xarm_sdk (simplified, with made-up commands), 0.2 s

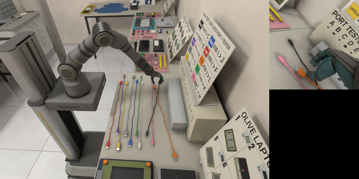R 523 186 53, -1 5 -100, 100 10 0, 23, tips 13 22 105, 20 57 106, 5 57 105. Base. Camera 474 -681 776, -9 74 -67, 100 7 -5
arm.set_servo_cartesian([523.2, 185.6, 53.2, -179.9, -3.0, 95.6])
arm.set_gripper_position(242)
arm.move_thumb(12.7, 21.6, 104.5)
arm.move_index(19.9, 57.1, 105.6)
arm.move_middle(5.2, 57.2, 105.4)
base.move(0.0, 0.0, 0.0)

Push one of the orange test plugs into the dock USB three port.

arm.set_servo_cartesian([522.6, 172.9, 43.7, -179.9, -2.9, 96.6])
arm.set_gripper_position(161)
arm.move_thumb(12.7, 26.6, 103.5)
arm.move_index(19.9, 54.1, 104.6)
arm.move_middle(5.2, 55.2, 104.4)
base.move(0.2, -0.2, 0.0)
